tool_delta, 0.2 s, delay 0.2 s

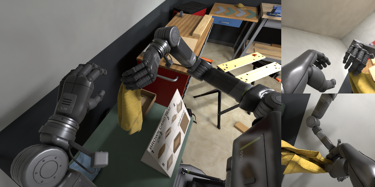R -50 316 314, -89 37 -28, 27 -9 -96, 0, tips 17 45 122, 22 59 125, 4 54 123, -13 53 122, -27 55 110. L -117 268 267, 21 50 84, -11 86 -49, 44, tips 15 -18 124, 21 -77 126, 4 -77 125, -12 -77 122, -28 -79 109. Base. Camera 1689, -2 76 65, 100 2 0

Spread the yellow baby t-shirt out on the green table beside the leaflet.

R498488493509515514500t502519491i499485494m500496498r500500500l500500500 L500501499500500500503t500501500i500499500m500500500r500499500l500499500 B500500500
